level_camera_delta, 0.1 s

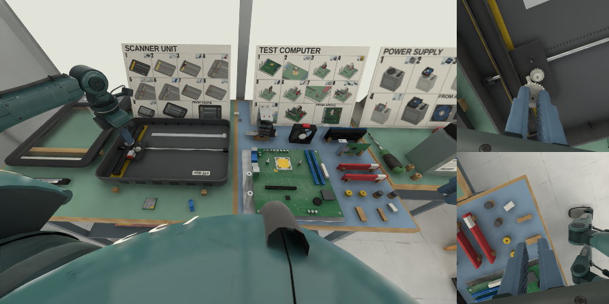R 446 312 151, 0 100 0, -18 0 -98, 13. L -345 417 406, 1 100 -1, 82 -1 -57, 11. Base. Head 14 50. Camera 494, 0 77 64, 100 0 0

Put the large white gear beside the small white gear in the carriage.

R500500500500500500500 L509517529501495501490 B500500500 E500499
